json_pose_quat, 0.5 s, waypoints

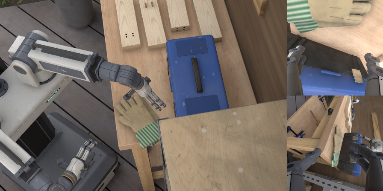R 430 37 967, -15 93 -34, -5 34 94, 60, tips 0 -39 145, 12 38 146, -12 38 146. L 492 359 1014, 12 35 -93, -92 40 3, 126, tips 0 75 145, 12 -74 147, -12 -74 147. Camera 1050 -245 2496, -34 34 -88, 80 59 -8
{"right": {"position": [0.430, 0.037, 0.967], "rotation": [0.046, 0.063, -0.816, -0.572], "gripper": 0.060, "thumb": [0.000, -0.039, 0.145], "index": [0.012, 0.038, 0.146], "middle": [-0.012, 0.038, 0.146]}, "left": {"position": [0.492, 0.359, 1.014], "rotation": [0.150, -0.538, 0.822, 0.115], "gripper": 0.126, "thumb": [0.000, 0.075, 0.145], "index": [0.012, -0.074, 0.147], "middle": [-0.012, -0.074, 0.147]}}

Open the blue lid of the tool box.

{"right": {"rotation": [0.046, 0.063, -0.816, -0.573], "thumb": [0.000, -0.040, 0.145]}, "left": {"position": [0.501, 0.373, 0.942], "rotation": [0.173, -0.559, 0.801, 0.125]}}
